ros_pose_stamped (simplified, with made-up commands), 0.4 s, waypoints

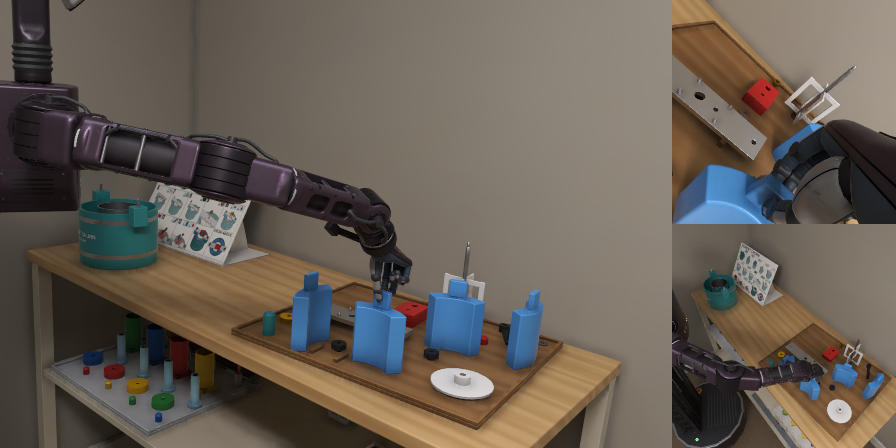R 643 -285 151, 0 0 -100, 87 49 0, 7, tips 12 28 104, 20 48 105, 5 47 105, -8 34 53, -18 33 48. Base. Camera 67 -1297 547, 41 88 -22, 91 -40 7
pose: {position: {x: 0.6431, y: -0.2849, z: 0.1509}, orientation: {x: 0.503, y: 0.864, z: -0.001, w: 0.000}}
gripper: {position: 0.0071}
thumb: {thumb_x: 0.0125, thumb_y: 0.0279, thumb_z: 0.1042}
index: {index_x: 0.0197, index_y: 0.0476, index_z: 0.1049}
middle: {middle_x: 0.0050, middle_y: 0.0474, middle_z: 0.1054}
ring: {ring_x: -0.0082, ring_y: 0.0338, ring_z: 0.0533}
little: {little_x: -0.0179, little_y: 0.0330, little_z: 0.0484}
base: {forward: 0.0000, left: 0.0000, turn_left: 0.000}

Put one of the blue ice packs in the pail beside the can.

pose: {position: {x: 0.6433, y: -0.2853, z: 0.2265}, orientation: {x: 0.504, y: 0.864, z: 0.000, w: 0.001}}
gripper: {position: 0.0000}
thumb: {thumb_x: 0.0146, thumb_y: 0.0486, thumb_z: 0.0963}
index: {index_x: 0.0178, index_y: 0.0389, index_z: 0.1012}
middle: {middle_x: 0.0046, middle_y: 0.0366, middle_z: 0.1005}
ring: {ring_x: -0.0082, ring_y: 0.0338, ring_z: 0.0506}
little: {little_x: -0.0174, little_y: 0.0330, little_z: 0.0459}
base: {forward: 0.0000, left: -0.0001, turn_left: -0.001}
